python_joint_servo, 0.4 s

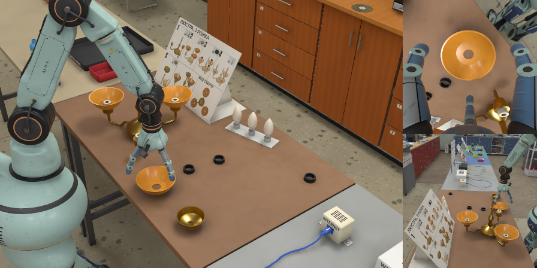R joints 53 15 133 12 29 -145, 195 -273 95, 0 1 -100, 14 99 1, 142, tips 0 -82 147, 71 41 147, -71 41 147. Torso joints 287. Base. Camera -790 -1125 1150, 67 46 -58, 56 -83 0
arm.servo_j([0.922, 0.254, 2.329, 0.218, 0.505, -2.537])
arm.gripper.move(0.142)
arm.move_thumb(0.000, -0.082, 0.147)
arm.move_index(0.071, 0.041, 0.147)
arm.move_middle(-0.071, 0.041, 0.147)
torso.move(0.287)
base.move(0.000, 0.000, 0.000)

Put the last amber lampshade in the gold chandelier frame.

arm.servo_j([0.918, 0.291, 2.340, 0.231, 0.451, -2.550])
